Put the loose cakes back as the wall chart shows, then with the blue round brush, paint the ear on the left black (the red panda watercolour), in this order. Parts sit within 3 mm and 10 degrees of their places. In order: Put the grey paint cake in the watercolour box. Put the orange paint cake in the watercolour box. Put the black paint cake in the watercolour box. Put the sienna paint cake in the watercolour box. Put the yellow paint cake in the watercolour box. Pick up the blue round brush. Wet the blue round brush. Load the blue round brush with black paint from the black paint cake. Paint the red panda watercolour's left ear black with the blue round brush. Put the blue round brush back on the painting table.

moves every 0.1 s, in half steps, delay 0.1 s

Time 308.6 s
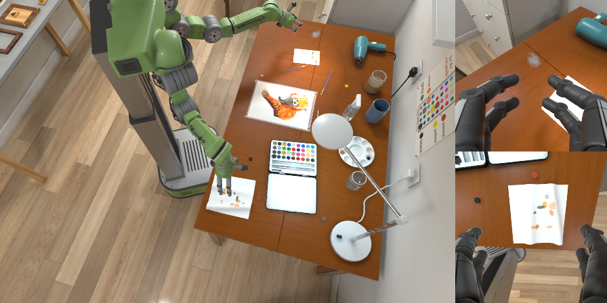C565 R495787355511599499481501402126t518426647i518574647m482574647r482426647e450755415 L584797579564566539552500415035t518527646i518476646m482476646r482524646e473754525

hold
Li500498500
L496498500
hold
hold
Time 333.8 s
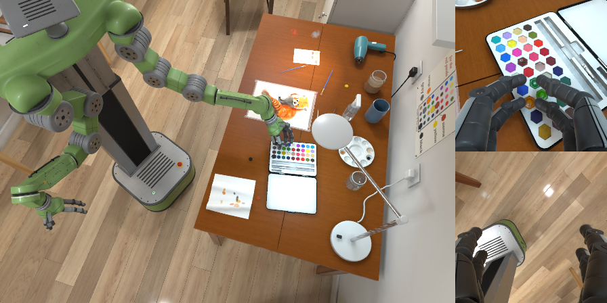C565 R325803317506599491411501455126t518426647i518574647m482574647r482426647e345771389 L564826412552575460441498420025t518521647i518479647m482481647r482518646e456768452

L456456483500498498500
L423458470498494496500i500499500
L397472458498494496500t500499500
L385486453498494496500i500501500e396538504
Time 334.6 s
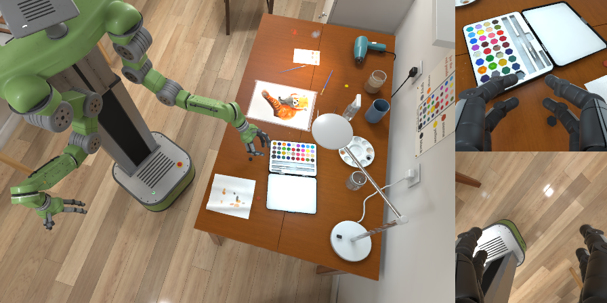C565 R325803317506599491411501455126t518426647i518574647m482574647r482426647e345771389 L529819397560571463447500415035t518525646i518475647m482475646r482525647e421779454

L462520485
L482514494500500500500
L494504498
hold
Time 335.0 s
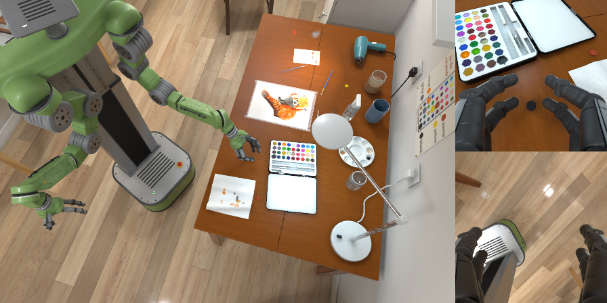C565 R325803317506599491411501455126t518426647i518574647m482574647r482426647e345771389 L522822394561571463448500415035t518525646i518475647m482475646r482525647e417780455

L498500502
L498502502t500497500i500504500m500503500r500497500
L498514502498498500500t500495500i500506500m500505500r500495500
L498530500498496500500i500506500r500495500
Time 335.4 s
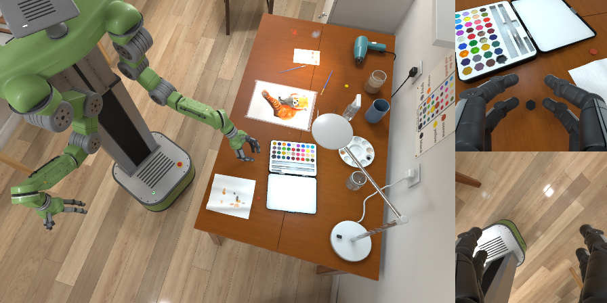C565 R325803317506599491411501455126t518426647i518574647m482574647r482426647e345771389 L522823394561570463448500414029t518523646i518478647m482477646r482523647e417780455

L498536500t500495500i500506500m500505500r500495500
L500534502500498498500t500495500i500506500m500505500r500495500
L500524502t500495500i500506500m500505500r500495500
L498512500t500495500i500506500m500505500r500494500
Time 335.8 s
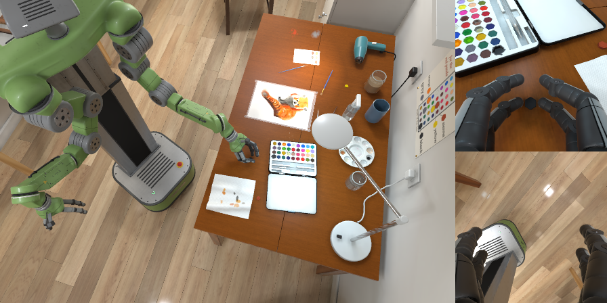C565 R325803317506599491411501455126t518426647i518574647m482574647r482426647e345771389 L522830394562570464450500413016t518516646i518485647m482483647r482517647e417782455

L498504500t500495500i500506500m500505500r500494500
Lt500495500i500506500m500505500r500494500
Lt500495500i500506500m500505500r500494500
L498500502t500495500i500506499m500500499r500499499
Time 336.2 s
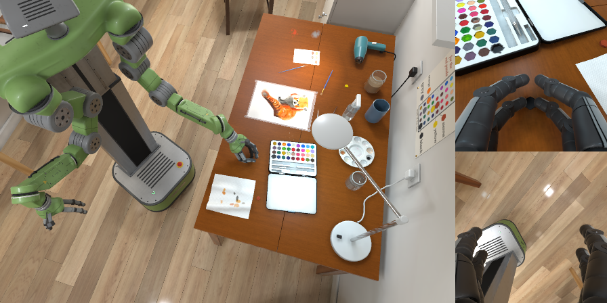C565 R325803317506599491411501455126t518426647i518574647m482574647r482426647e345771389 L522831394562570464450500413003t518510646i518491647m482487647r482512647e417782455

Lt500495500m500499499r500500499
Lt500497500i500501499m500501499r500497499
Lt500497498i500506497m500507498r500492497
Lt500498498
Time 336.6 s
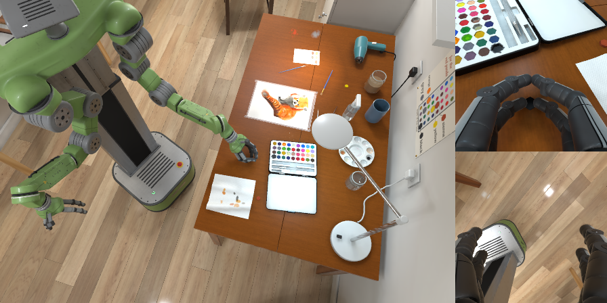C565 R325803317506599491411501455126t518426647i518574647m482574647r482426647e345771389 L522831394562570464450500413000t518507647i518493647m482488646r482510647e417782455

Lm500507499r500493498
hold
Li500505498
Lm500506498
L500500502
L500498502
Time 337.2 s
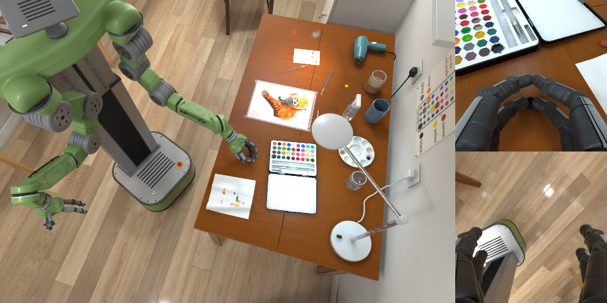C565 R325803317506599491411501455126t518426647i518574647m482574647r482426647e345771389 L522831394562570464450500413000t518508646i518495646m482489647r482509647e417782455

L504482502500500502500
L510456502498502502500
L534440503496504506500
L564442505494508512500
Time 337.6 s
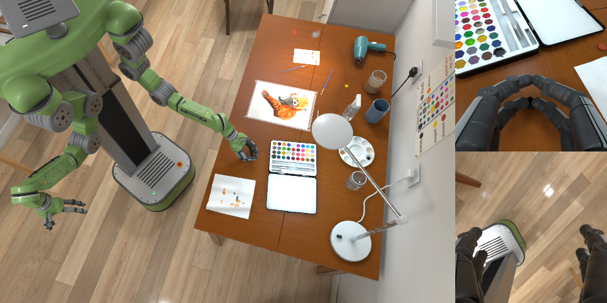C565 R325803317506599491411501455126t518426647i518574647m482574647r482426647e345771389 L524825394560571463449499414000t518508646i518495646m482489647r482509647e420780454

L588460504492510518500
L598484506494512520500
L590504506494510518500
L572518506496508516500
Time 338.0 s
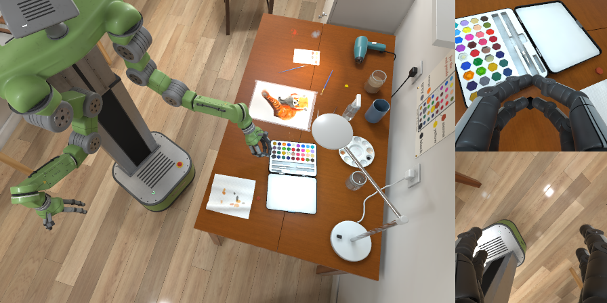C565 R325803317506599491411501455126t518426647i518574647m482574647r482426647e345771389 L543819395548576455443488418000t518508646i518495646m482489647r482509647e443772449

L546526505498506510500
L522526503498502504500
L504520502500500502500
L498508500t500498499
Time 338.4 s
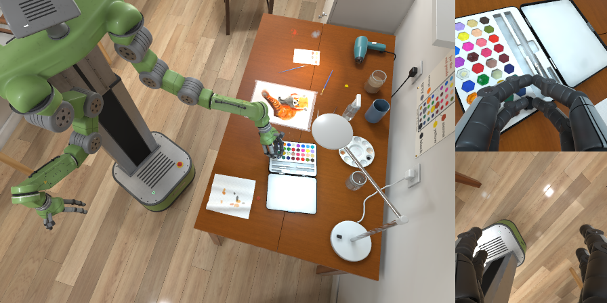C565 R325803317506599491411501455126t518426647i518574647m482574647r482426647e345771389 L551825395540578452442482421000t518508646i518495646m482489647r482509647e453768448

L498502500
hold
hold
hold
L496500500500500498500
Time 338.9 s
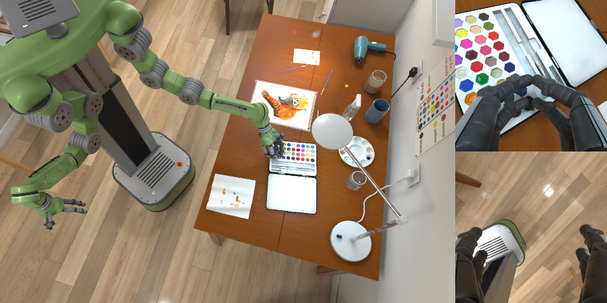C565 R325803317506599491411501455126t518426647i518574647m482574647r482426647e345771389 L552825395540578453442482421000t518508646i518495646m482489647r482509647e453768448

L496502500i500504499
L498504500
L498504500
L500502502i500504498
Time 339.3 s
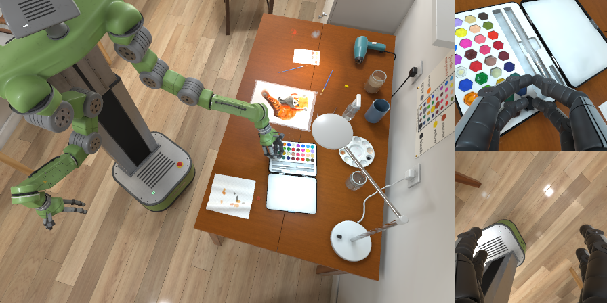C565 R325803317506599491411501455126t518426647i518574647m482574647r482426647e345771389 L551826395541578453442483421000t518508646i518495646m482489647r482509647e452768448

L500500504
L500498504
L500498504
L500500504502500498500
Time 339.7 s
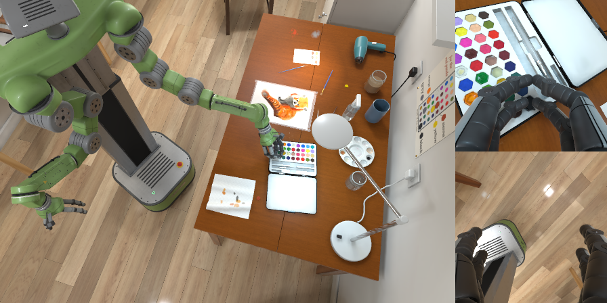C565 R325803317506599491411501455126t518426647i518574647m482574647r482426647e345771389 L552826396541578453442483421000t518508646i518495646m482489647r482509647e453768448

L500500502504500496500
L498500498506500494500
L496500496510500494500
L494500496510500494500t500498499
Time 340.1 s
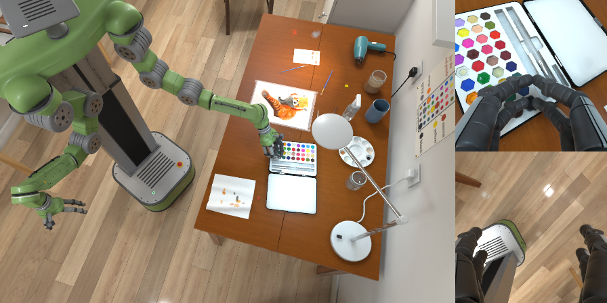C565 R325803317506599491411501455126t518426647i518574647m482574647r482426647e345771389 L552827396543578456441487420000t518508646i518495646m482489647r482510647e451769447

L496500496508500494500
hold
hold
hold
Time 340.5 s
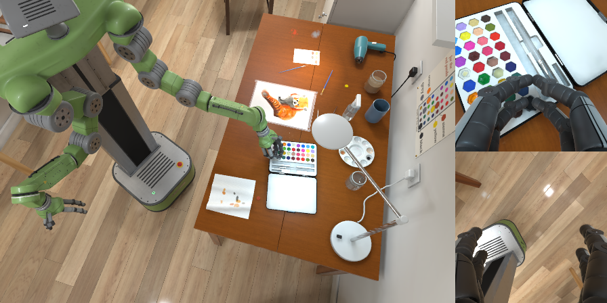C565 R325803317506599491411501455126t518426647i518574647m482574647r482426647e345771389 L551827395546579460441493420000t518508646i518495646m482489647r482509647e450769446

hold
L496500498504500496500i500503499
L496498498508500494500t500503500i500497500m500501499r500499499
L496498498506500496500t500511501i500487501m500493500r500509500
L498492496t500517501i500480501m500487500r500515500
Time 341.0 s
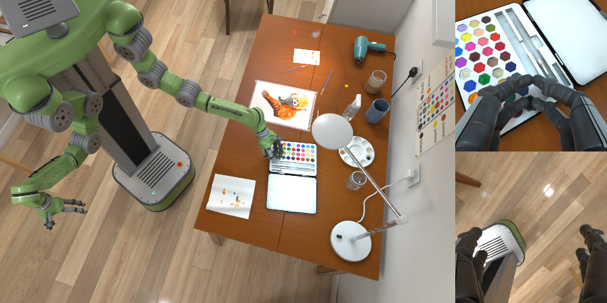C565 R325803317506599491411501455126t518426647i518574647m482574647r482426647e345771389 L551827395548579462441498420000t518510646i518494646m482488647r482509647e449770446

L492474482500500498500t500514500i500482500m500486500r500515500
L481458462498500496500i500489500m500491500
L468460433496500494500
L458470409496500492500t500499500i500499500
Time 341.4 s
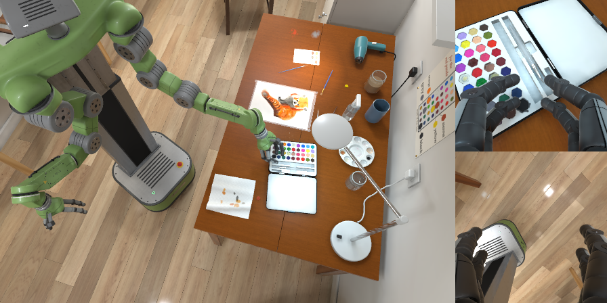C565 R325803317506599491411501455126t518426647i518574647m482574647r482426647e345771389 L548821389550578462441498419035t518526646i518475647m482475647r482524647e446770443

L452482395496498492500t500499500
L452490393494498492500
L454496395494500490500
L454500399494500490500
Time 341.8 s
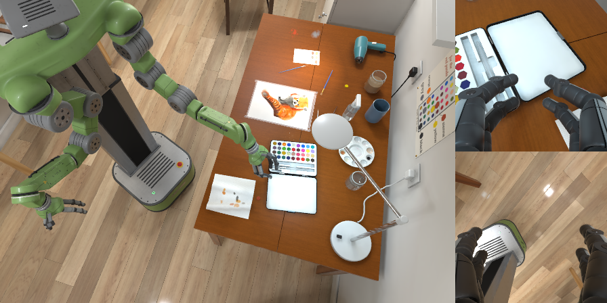C565 R325803317506599491411501455126t518426647i518574647m482574647r482426647e345771389 L539818366555573460442499419034t518525646i518475647m482475647r482525647e441770435

L458504411496500492500
L464510425496500494500
L473516447496500496500
L483516468
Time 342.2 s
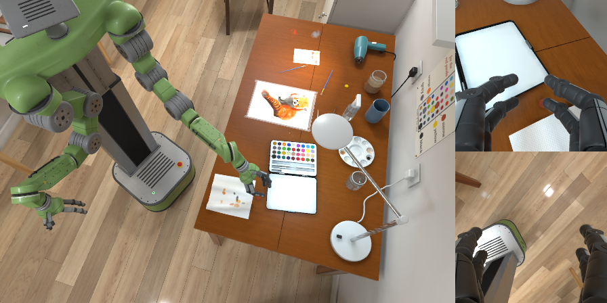C565 R325803317506599491411501455126t518426647i518574647m482574647r482426647e345771389 L531820347559569458442500419034t518525646i518475647m482475647r482525647e439769427

L492510486498500498500
hold
hold
hold
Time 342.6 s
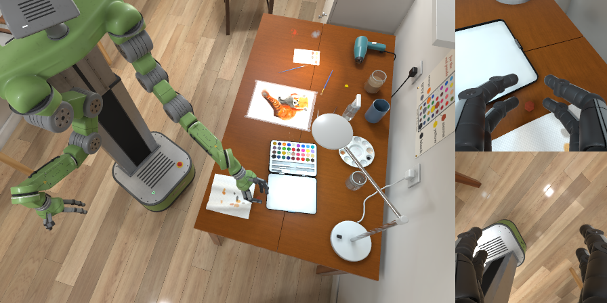C565 R325803317506599491411501455126t518426647i518574647m482574647r482426647e345771389 L529822344559568458442500419034t518525646i518475647m482475647r482525647e439769426

hold
hold
L502498504
hold
hold
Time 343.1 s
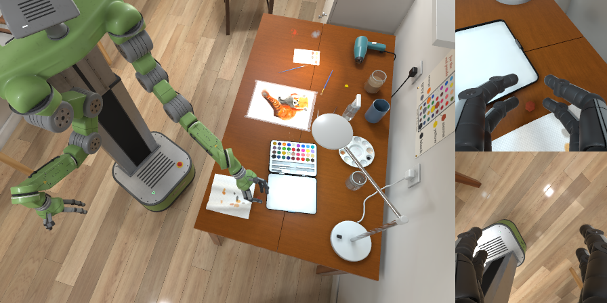C565 R325803317506599491411501455126t518426647i518574647m482574647r482426647e345771389 L530822344559568457442500419034t518525646i518475647m482475647r482525647e439769426

hold
L498514502500504500500t500495500i500505500m500505500r500495500
L498530502502506500500
L500536502502506500500t500495500i500505500m500505500r500495500
L500532500500504500500t500495500i500505500m500505500r500495500
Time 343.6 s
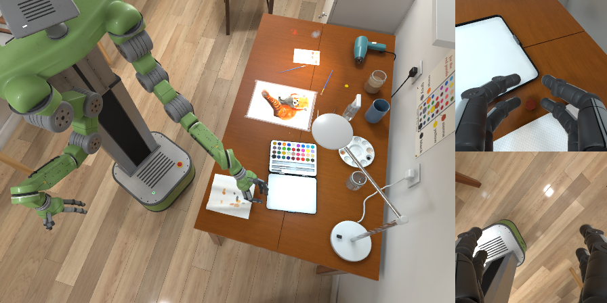C565 R325803317506599491411501455126t518426647i518574647m482574647r482426647e345771389 L530827344558569456439501421025t518520646i518479647m482479647r482521647e440770426

L498524502t500496500i500505500m500505500r500495500
L498512502t500496500i500505500m500505500r500495500
L498502502t500496500i500505500m500505500r500495500
L498500502t500496500i500505500m500505500r500495500
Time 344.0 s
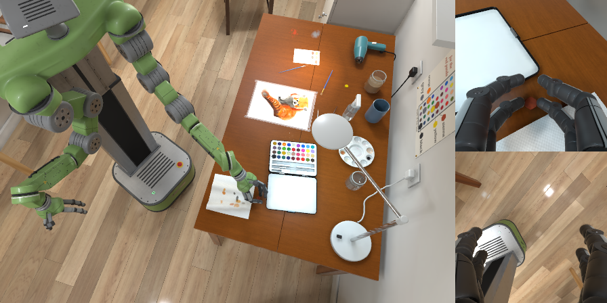C565 R325803317506599491411501455126t518426647i518574647m482574647r482426647e345771389 L530831344558569456439500421014t518515646i518485647m482485647r482515647e441770426

Lt500496500i500505500m500505500r500495500
Lt500496500i500505500m500505500r500495500
Lt500496500i500505500m500501500r500500499
Lt500496501i500505500r500501500
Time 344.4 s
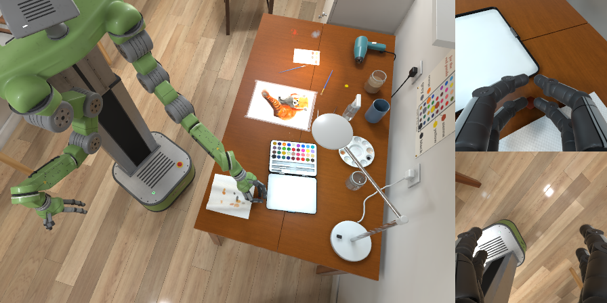C565 R325803317506599491411501455126t518426647i518574647m482574647r482426647e345771389 L529831344558569456439500421003t518510646i518490647m482488647r482511647e441770426

Lt500496500i500506500
Lt500499500i500502499m500503499r500499500
Lt500496498i500507497m500509497r500492498
Lt500492496i500511494m500514495r500487495
Lt500490495i500514493m500515494r500486494
Lt500497499i500505498m500506498r500495498
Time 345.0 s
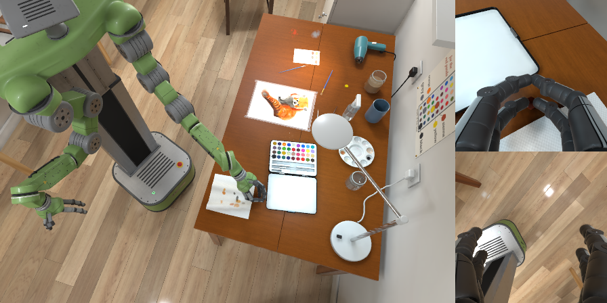C565 R325803317506599491411501455126t518426647i518574647m482574647r482426647e345771389 L529831344558569456439500421000t518506646i518495646m482490647r482511647e441770426

hold
L500496502t500498499i500504499
L500482502i500504498
L500460502
L500446502
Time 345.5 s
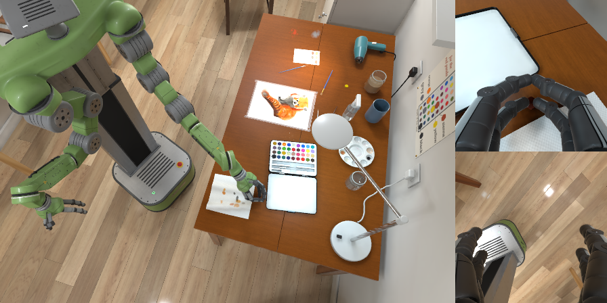C565 R325803317506599491411501455126t518426647i518574647m482574647r482426647e345771389 L530828344557569456439500421000t518507646i518494646m482490647r482511647e440770426

L498444502
L498458502
L500480500
hold
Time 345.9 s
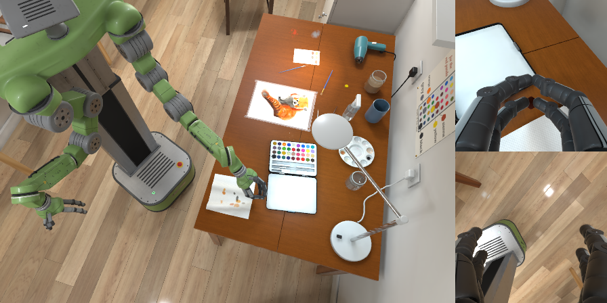C565 R325803317506599491411501455126t518426647i518574647m482574647r482426647e345771389 L529819344558569456439500421000t518507646i518494646m482490647r482511647e439769427

hold
hold
hold
hold
B502505500
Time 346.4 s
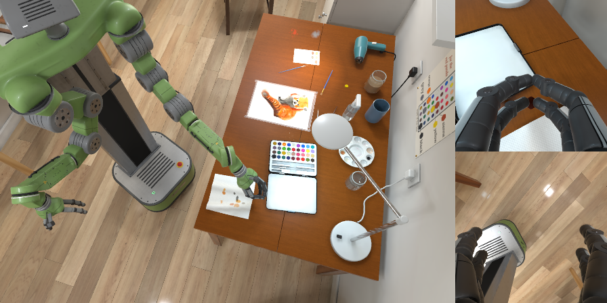C565 R325803317506599491411501455126t518426647i518574647m482574647r482426647e345771389 L529819344558569456439500421000t518507646i518494646m482490647r482511647e440769427

Lt500498499 B505513500
Li500503499 B509523500
B513532500
B517541500
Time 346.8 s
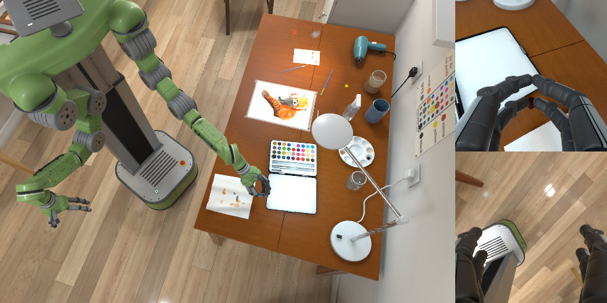C565 R333803321506599491411501455126t518426647i518574647m482574647r482426647e354771394 L537818349558569456439501421000t518507646i518494646m482490647r482511647e448769432

Li500503498 B519548500
B521553500
B523557500
B524561500
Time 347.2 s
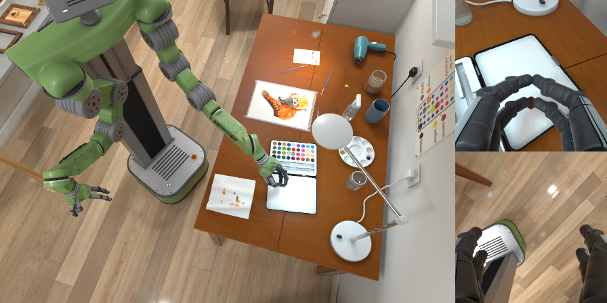C565 R355803334506599491411501455126t518426647i518574647m482574647r482426647e375771406 L559818361558569456439501421000t518507646i518494646m482490647r482511647e469769444

Li500504499 B525562500
B525562500
B525561500
B523558500
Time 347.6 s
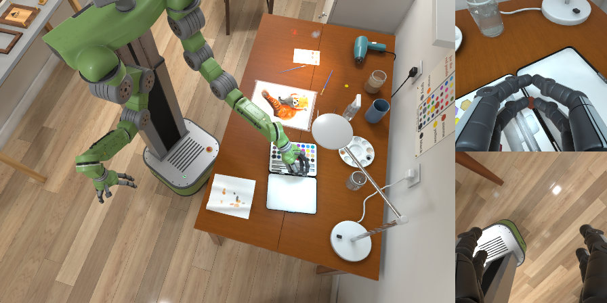C565 R380803348506599491411501455126t518426647i518574647m482574647r482426647e400771421 L585819376557569456439500421000t518507646i518494646m482490647r482511647e495769458

B521554501
B519548501
B517542500
B514534500
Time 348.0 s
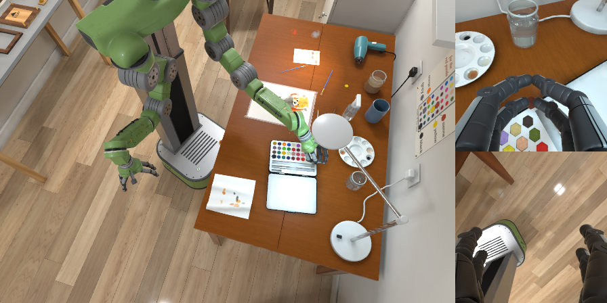C565 R401803360506599490411501455126t518426647i518574647m482574647r482426647e421771432 L605819388557569456439500421000t518507646i518494646m482490647r482511647e515769470

B510525500
B506515500
hold
hold
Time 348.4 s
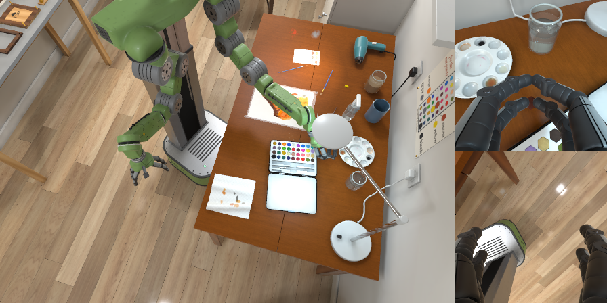C565 R408803364505599490411501455126t518426647i518574647m482574647r482426647e427771436 L612819392557569456439500421000t518507646i518494646m482490647r482511647e522769474

hold
hold
hold
hold
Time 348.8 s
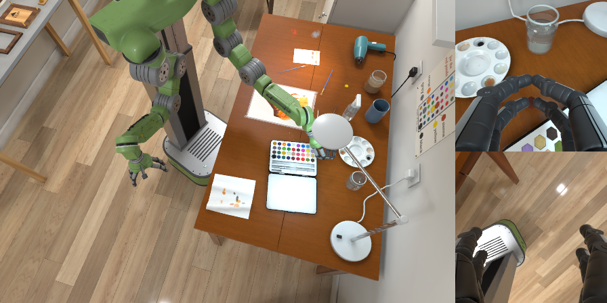C565 R407803364506599491411501455126t518426647i518574647m482574647r482426647e427771436 L611818391558569456439501421000t518507646i518494646m482490647r482511647e522769474

hold
hold
hold
hold
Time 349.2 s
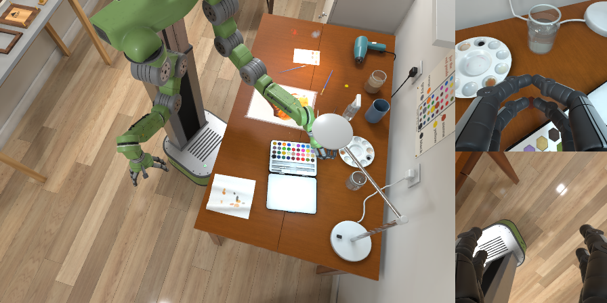C565 R407803364506599491411501455126t518426647i518574647m482574647r482426647e427771436 L612819391558569456439500421000t518507646i518494646m482490647r482511647e522769474

hold
L476492509498500504500
L446486515496500508500
L420490520494500510500
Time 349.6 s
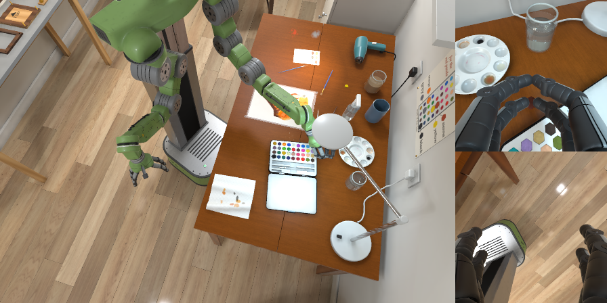C565 R407803364506599491411501455126t518426647i518574647m482574647r482426647e427771436 L606817393556570455439498421000t518507646i518494646m482490647r482511647e518770477

L404496522492500514500
L398504522494500516500
L404510522494500514500
L418520518496500512500
